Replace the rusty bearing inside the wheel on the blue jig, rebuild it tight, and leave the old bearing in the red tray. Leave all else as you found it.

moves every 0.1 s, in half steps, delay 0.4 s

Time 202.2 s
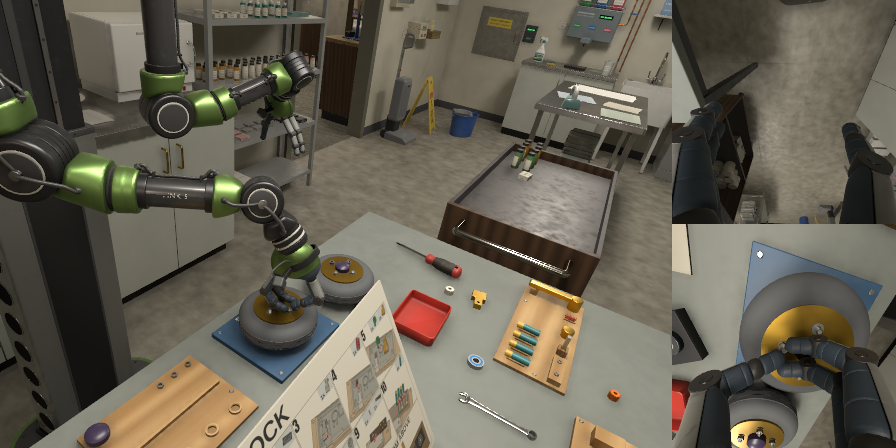C530 R496641410499600499401499516000t500492628i512510632m488500627e395572402 L474612558509599510421501561126t500575645i512426647m488426647e414577493

Ri500476482
Rt500511493i500485491m500495497
R496500498500502500500t500501500i500498500m500499500
R496498500500506500500t500499500i500501500m500502500
R496494500500514500500t500497500i500503500m500503500
R498492500500536500500t500496500i500505500m500504500
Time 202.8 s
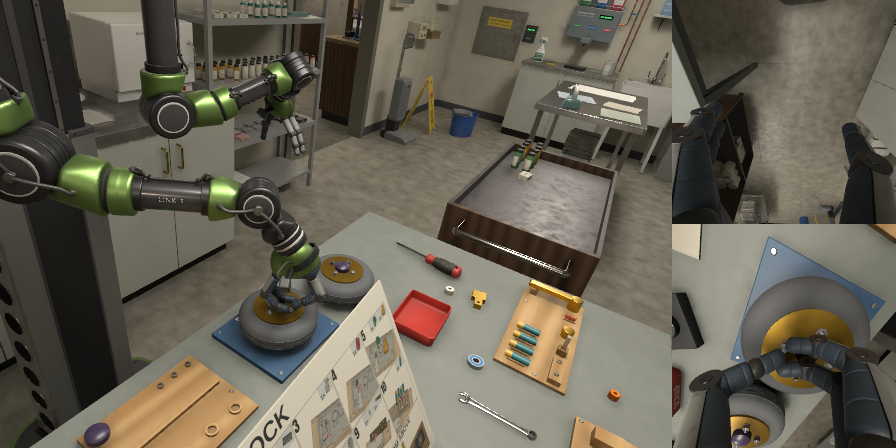C530 R496641410500600500400500507000t500493629i512510632m488499627e394573401 L474612558509599510421501561126t500575645i512426647m488426647e414577493

R500490498500572500500t500492500i500507500m500511501
R504490498500604500500t500492500i500505499m500513502
R506492498500626498500m500512503
R506494496500638498500t500497501
R506496494498644498500m500504501
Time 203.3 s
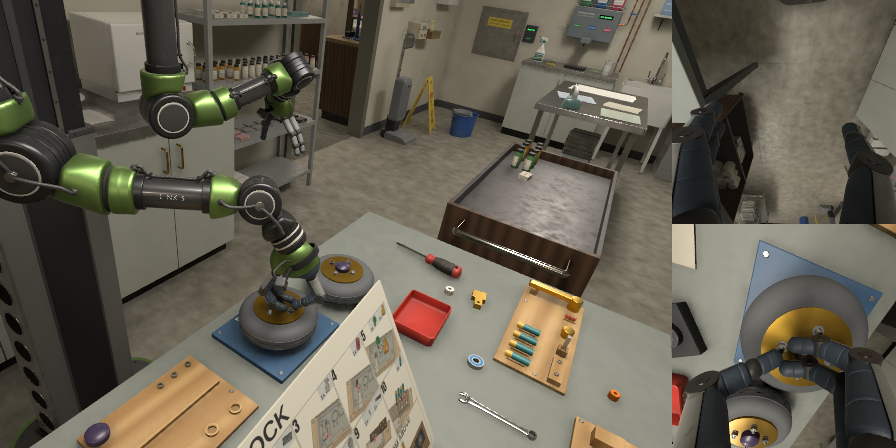C530 R496641410499600500402499520001t500489629i512513632m488503627e394573402 L474612558509599510421501561126t500575645i512426647m488426647e414577493

R504496494498646498500
R502496492500646498500
R500498492500646498500
R497498490502646498500
R495496490502646498500
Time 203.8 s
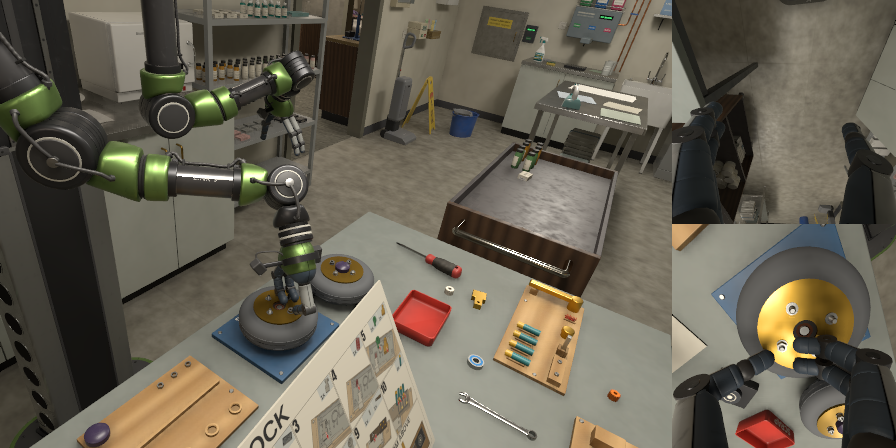C530 R497640410500600501459499591017t500482630i512517631m488516630e405568406 L474612558509599510421501561126t500575645i512426647m488426647e414577493

R493496492504646498500
R493496492504646498500
R490496493506646498500
R490496493506646500500
R488498495506646500500
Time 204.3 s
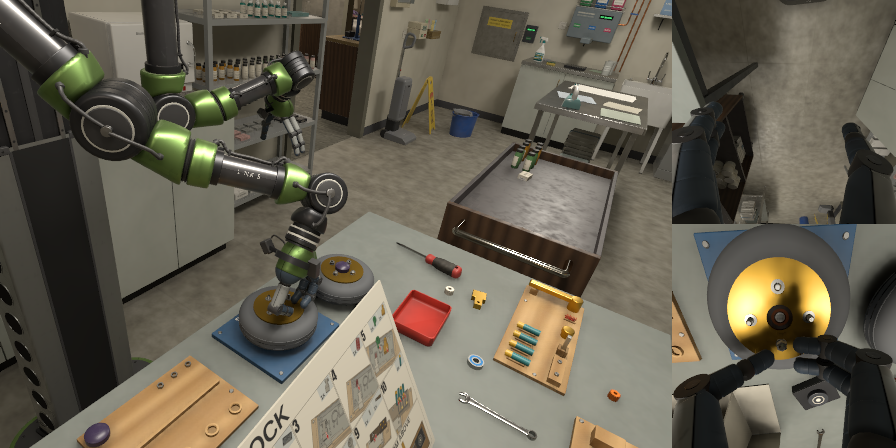C530 R498640408503600501561497579018t500482630i512517631m488516630e425555408 L474612558509599510421501561126t500575645i512426647m488426647e414577493

R488498497506646502500
R488498499506646504500
R490498501506646504500
R490498503506646504500
R490498505504646504500
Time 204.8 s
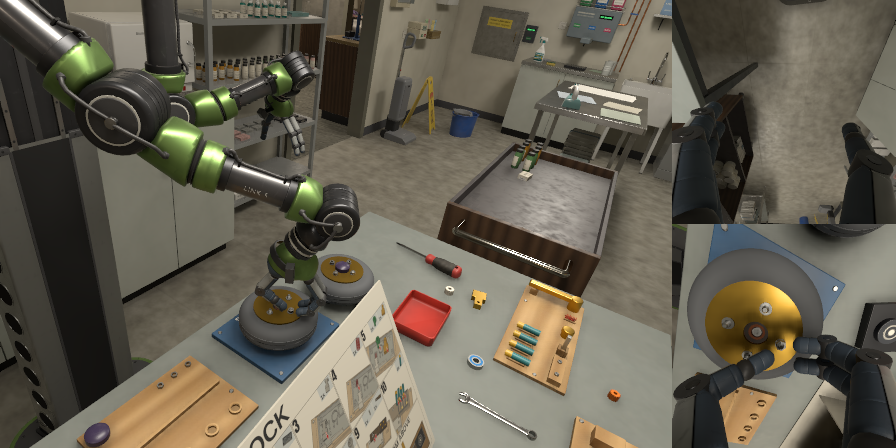C530 R497640407505600500598495483018t500482630i512517631m488516630e432549402 L474612558509599510421501561126t500575645i512426647m488426647e414577493

R492500507504646502500
R494504508502646502500
R494508508502646500500
R496510508502634498500
R498506506502594498500
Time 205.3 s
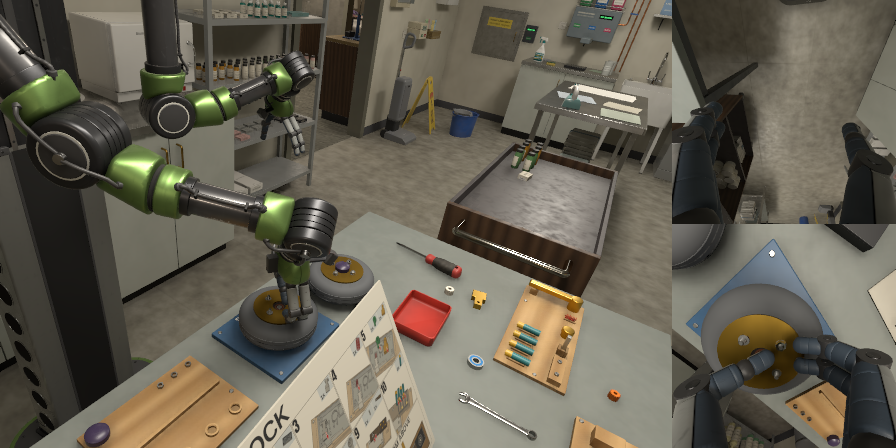C530 R495640408501600499531499405018t500482630i512517631m488516630e418561395 L474612558509599510421501561126t500575645i512426647m488426647e414577493

hold
hold
hold
hold
Rt500501500i500499500
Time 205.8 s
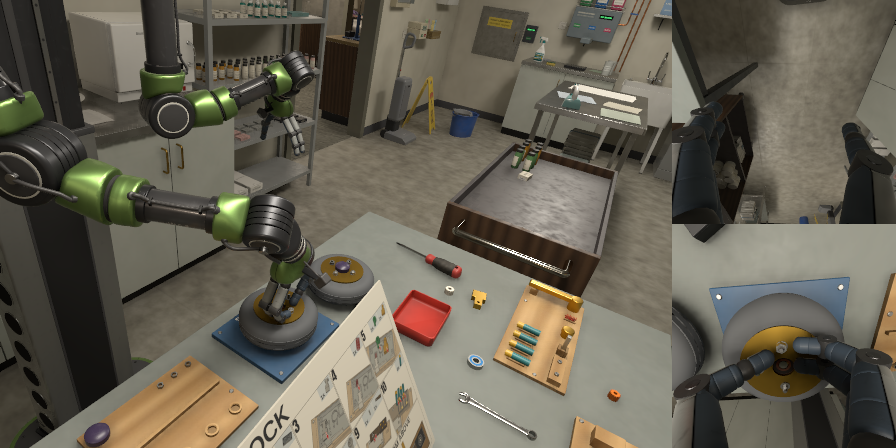C530 R495641410499600500443500418018t500482630i512517631m488516630e400570397 L474612558509599510421501561126t500575645i512426647m488426647e414577493

Rt500505500i500494500m500496501
Rt500505500
Rt500505499i500494499m500495500
Rt500505500i500494500m500495500
Rt500505500i500494500m500495500
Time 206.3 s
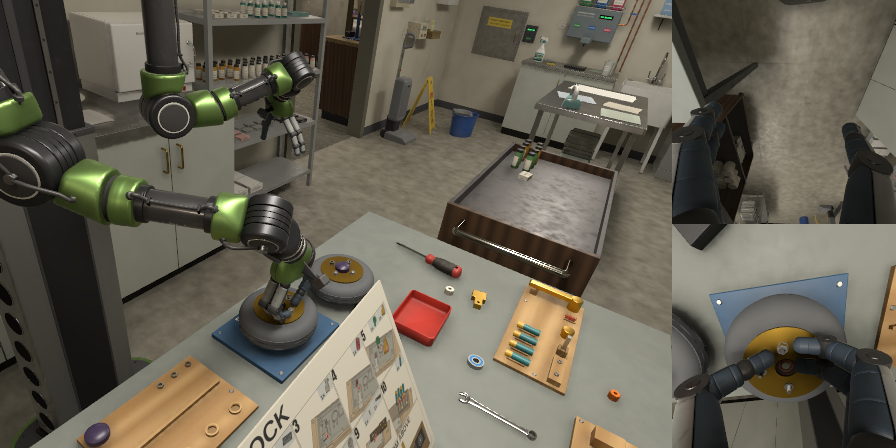C530 R495641410500600500441500419017t500482630i512517631m488516630e399571397 L474612558509599510421501561126t500575645i512426647m488426647e414577493

Rt500505500i500495500m500495500
Rt500499500i500500499m500495500
Rt500501499i500498498m500499499
Rt500503497i500496497m500499498
Rt500504498
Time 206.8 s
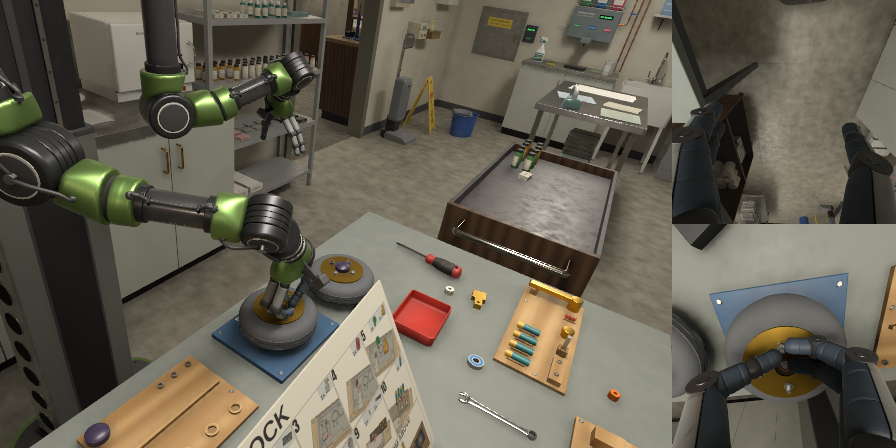C530 R495641410500600500441500419002t500490630i512509632m488509631e399571397 L474612558509599510421501561126t500575645i512426647m488426647e414577493

R496500496500470500500
R494500494500422500500i500495498m500499500
R495500492500380498500t500504498m500499500
R498500492500360498500i500494497
R500502492500354496500t500505497m500499499
R500502492498352496500
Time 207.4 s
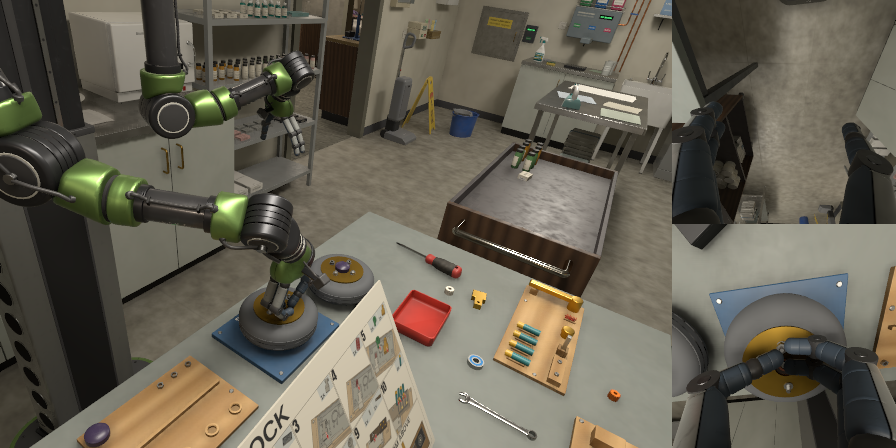C530 R495641410500600500444500417000t500491629i512509631m488506629e400571397 L474612558509599510421501561126t500575645i512426647m488426647e414577493

R500500494498350496500
R500500494496350496500
R502500496494352498500
R502500498492352498500
R502500500490352497500
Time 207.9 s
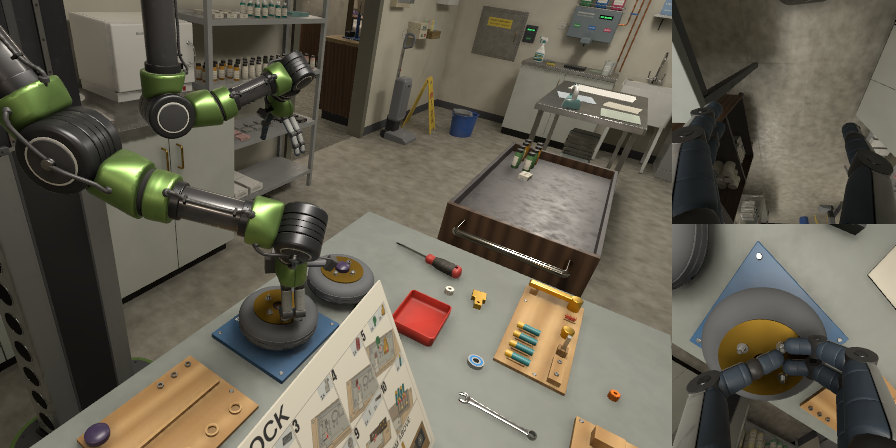C530 R495641408503600499536498407000t500491628i512509631m488505629e416562395 L474612558509599510421501561126t500575645i512426647m488426647e414577493

R502500500490350499500
R502500502490350501500
R502500504490350503500
R502500504490350503500
R500500504492350503500
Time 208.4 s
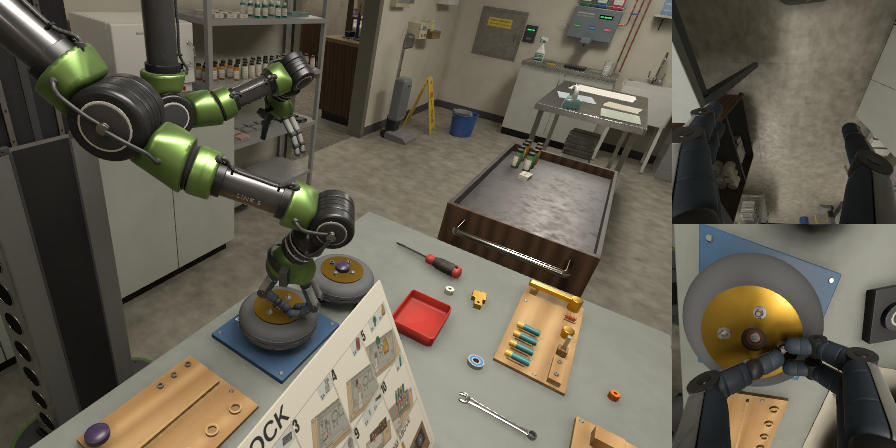C530 R497641407507600502599494489000t500491628i512509631m488505628e431550401 L474612558509599510421501561126t500575645i512426647m488426647e414577493

R498500506492350503500
R496500506494350504500
R496500506494350502500t500504498i500492496m500499500
R494500506496350500500
R492500503498350498500
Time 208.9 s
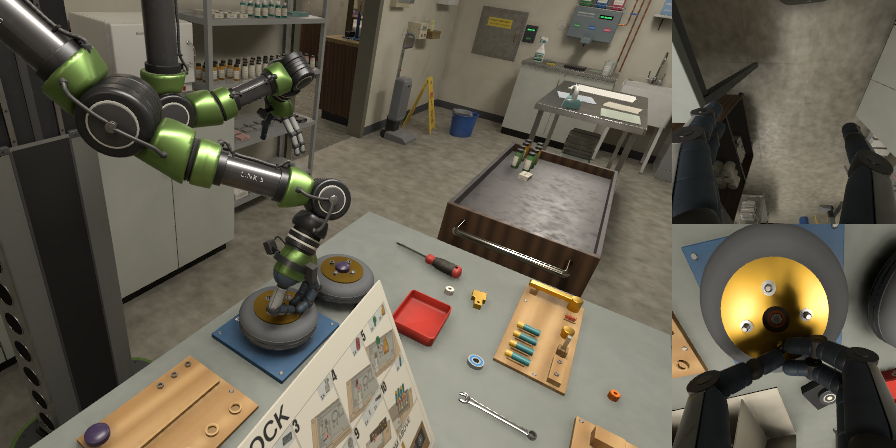C530 R498641408503600502554497584000t500491628i512509631m488505628e426554408 L474612558509599510421501561126t500575645i512426647m488426647e414577493

R492500503500350498500
R492500502500356496500
R492500500500366496500
R494500500500384494500
R496500498500422494500
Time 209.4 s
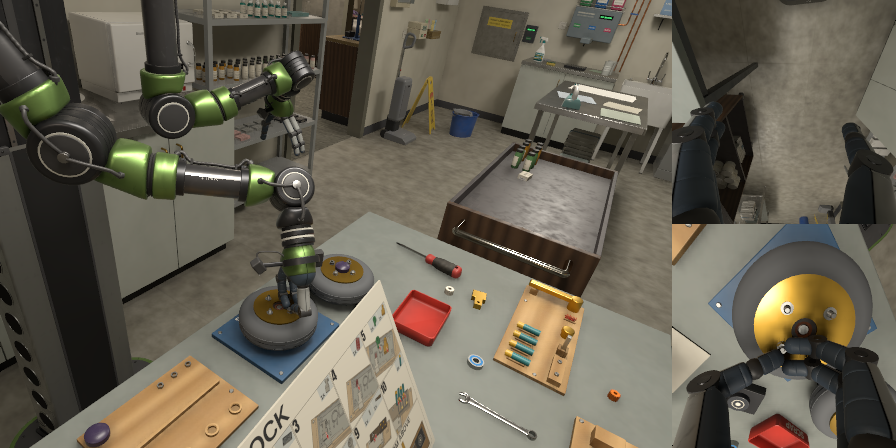C530 R497641410498600501450499587000t500491628i512509631m488504628e407567407 L474612558509599510421501561126t500575645i512426647m488426647e414577493

hold
hold
hold
hold
R498500500502504500500t500503499i500494497
